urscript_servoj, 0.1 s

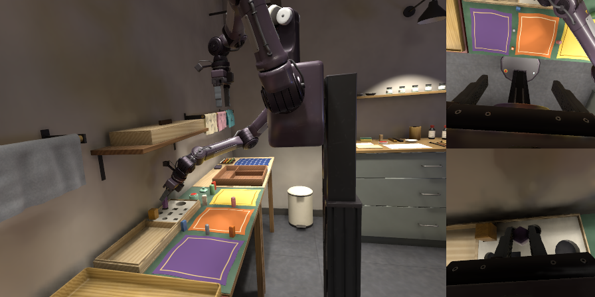R joints 45 19 -65 72 -21 -55 -97, 656 -52 107, 64 0 -77, 1 -100 0, 25. L joints 165 19 -111 118 -56 64 -165, 307 21 527, 0 0 -100, 0 -100 0, 110. Torso joints 803. Base. Camera 39 978 519, 28 -95 -17, -96 -27 -7
servoj([0.7792, 0.3327, -1.1276, 1.2634, -0.3739, -0.9590, -1.6938]) # right
rq_move(196) # right
servoj([2.8779, 0.3345, -1.9431, 2.0523, -0.9775, 1.1213, -2.8751]) # left
rq_move(0) # left
set_torso([0.803])
set_base([0.000, 0.000, 0.0000])

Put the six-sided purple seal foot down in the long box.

servoj([0.8183, 0.2512, -1.1471, 1.1442, -0.3515, -0.9276, -1.7107]) # right
rq_move(255) # right
servoj([2.8779, 0.3356, -1.9411, 2.0535, -0.9772, 1.1214, -2.8730]) # left
